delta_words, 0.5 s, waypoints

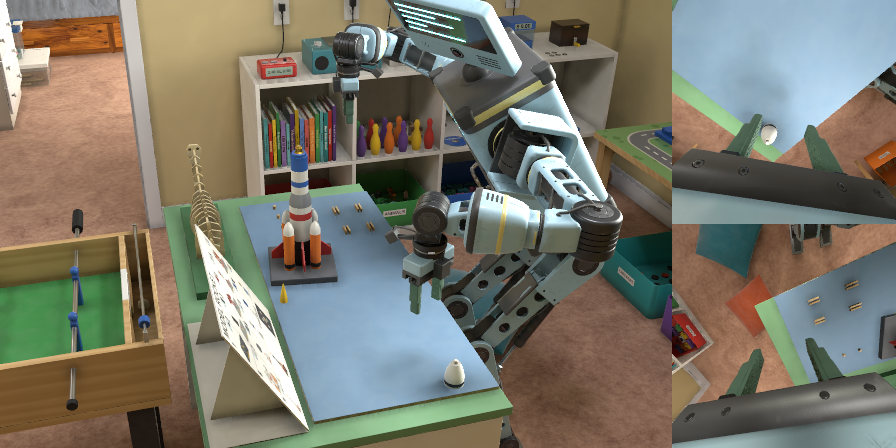R 34 826 2155, 0 100 0, 10 0 -100, 59. L 187 933 1357, 0 100 1, 69 -1 72, 60. Base. Camera 1096, 0 48 88, 100 0 0

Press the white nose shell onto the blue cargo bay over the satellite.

R up 1 tipaway 0 L right 60 down 68 near 80 tipaway 0 B500500500
